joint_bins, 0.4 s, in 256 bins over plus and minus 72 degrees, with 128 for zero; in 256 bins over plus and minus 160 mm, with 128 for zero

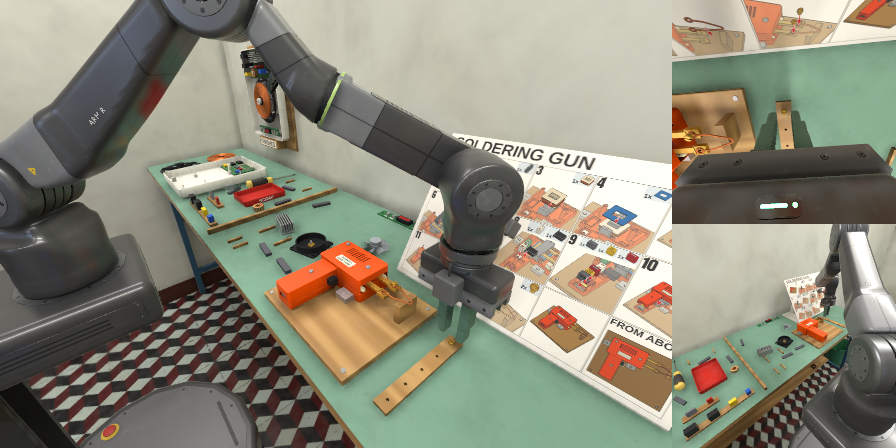R joints 42 67 52 0 61 -42, 508 -499 41, 0 0 -100, 0 -100 0, 19. Torso joints 487. Base. Camera 179 -667 402, 52 72 -47, 79 -61 -5

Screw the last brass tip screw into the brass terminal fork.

128 131 128 128 125 128 44 128 128 128 128
